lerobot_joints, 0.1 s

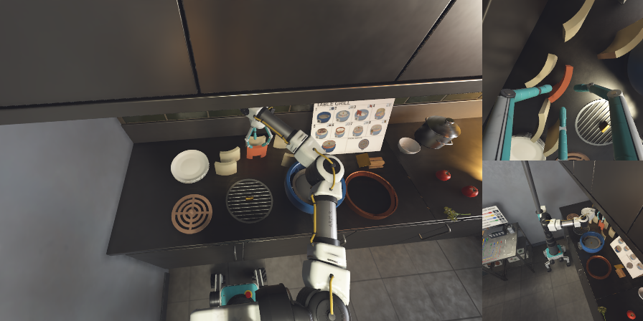R joints 98 22 -82 65 90 -101 -140, 726 -153 1039, 0 0 -100, -100 -6 0, 54, tips 0 -33 199, 29 17 199, -29 17 199. Torso joints 337. Base. Head -6 56. Camera 90 -13 1850, 55 -5 -83, -10 -100 0
{"j1.pos": 98.2, "j2.pos": 22.2, "j3.pos": -82.4, "j4.pos": 65.2, "j5.pos": 90.3, "j6.pos": -101.0, "j7.pos": -140.2, "grip.pos": 31, "thumb_x.pos": 0.0, "thumb_y.pos": -32.7, "thumb_z.pos": 199.5, "index_x.pos": 29.0, "index_y.pos": 16.6, "index_z.pos": 199.2, "middle_x.pos": -29.0, "middle_y.pos": 17.0, "middle_z.pos": 199.3, "t1.pos": 336.8, "forward.pos": 0.0, "left.pos": 0.0, "turn_left.pos": 0.0, "pan.pos": -5.7, "tilt.pos": 56.1}

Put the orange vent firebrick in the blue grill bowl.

{"j1.pos": 96.3, "j2.pos": 24.0, "j3.pos": -82.6, "j4.pos": 67.7, "j5.pos": 89.5, "j6.pos": -99.4, "j7.pos": -139.3, "grip.pos": 26, "thumb_x.pos": 0.0, "thumb_y.pos": -29.1, "thumb_z.pos": 199.5, "index_x.pos": 25.8, "index_y.pos": 15.0, "index_z.pos": 199.2, "middle_x.pos": -25.8, "middle_y.pos": 15.4, "middle_z.pos": 199.3, "t1.pos": 336.7, "forward.pos": 0.0, "left.pos": 0.2, "turn_left.pos": 0.0, "pan.pos": -5.6, "tilt.pos": 56.0}
